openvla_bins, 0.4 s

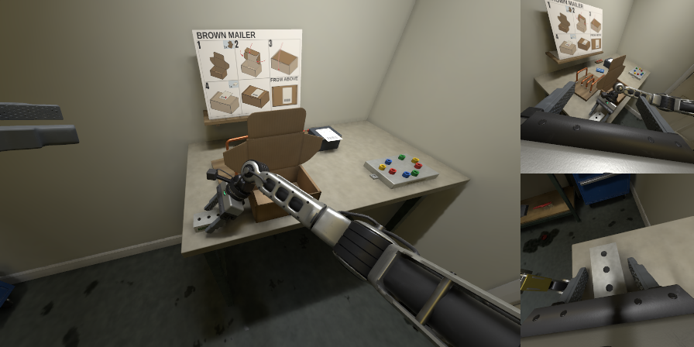R -155 135 530, -68 66 31, -27 -62 73, 72. L -267 -67 226, 63 -24 74, 76 39 -52, 110. Base. Head 5 41. Camera 472, 0 -76 -65

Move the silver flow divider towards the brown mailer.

128 129 128 130 128 128 97 128 128 128 128 128 128 255 128 128 128 128 128
